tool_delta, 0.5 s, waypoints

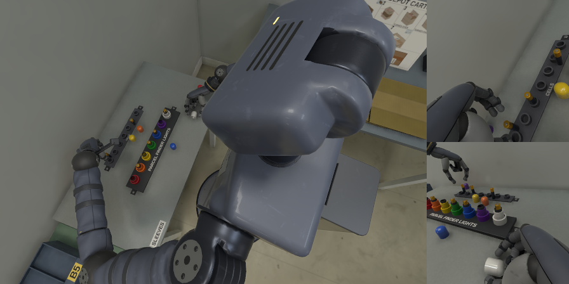R -88 897 464, -14 71 -69, -98 -1 19, 21, tips 15 22 124, 15 72 125, 7 44 74, -10 40 66, -22 39 59. L -445 840 255, 0 100 0, 63 0 -78, 35, tips 15 -21 124, 24 -72 125, 7 -72 126, -10 -40 66, -21 -39 60. Base. Camera 1777, 0 94 34, 100 0 0

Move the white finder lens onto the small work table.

R499500500500500500491t500506500i500493500m500500500r500500500l500500500 L500500500500500500499t500500500i500500500r500500500l500500500
